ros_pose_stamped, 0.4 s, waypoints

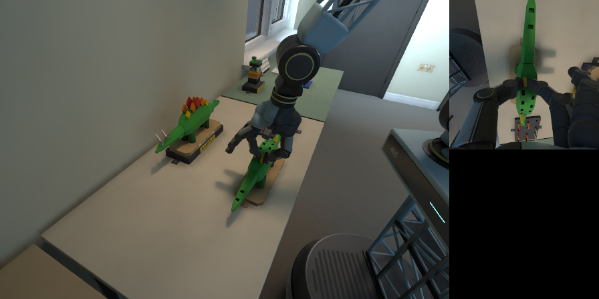R 527 -25 144, 12 -5 -99, 93 -36 13, 2, tips 0 -12 175, 30 94 176, 0 13 178, -30 99 175. Base. Camera 586 510 569, 8 -79 -61, -99 -12 2
pose: {position: {x: 0.5274, y: -0.0254, z: 0.1440}, orientation: {x: 0.823, y: 0.565, z: 0.033, w: 0.056}}
gripper: {position: 0.0020}
thumb: {thumb_x: 0.0000, thumb_y: -0.0122, thumb_z: 0.1746}
index: {index_x: 0.0303, index_y: 0.0944, index_z: 0.1761}
middle: {middle_x: 0.0000, middle_y: 0.0131, middle_z: 0.1779}
ring: {ring_x: -0.0303, ring_y: 0.0993, ring_z: 0.1748}
base: {forward: 0.0000, left: 0.0000, turn_left: 0.000}

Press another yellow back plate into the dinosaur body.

pose: {position: {x: 0.5253, y: -0.0252, z: 0.1500}, orientation: {x: 0.823, y: 0.565, z: 0.033, w: 0.055}}
gripper: {position: 0.0050}
thumb: {thumb_x: 0.0000, thumb_y: -0.0148, thumb_z: 0.1734}
index: {index_x: 0.0303, index_y: 0.0943, index_z: 0.1762}
middle: {middle_x: 0.0000, middle_y: 0.0150, middle_z: 0.1765}
ring: {ring_x: -0.0303, ring_y: 0.0989, ring_z: 0.1750}
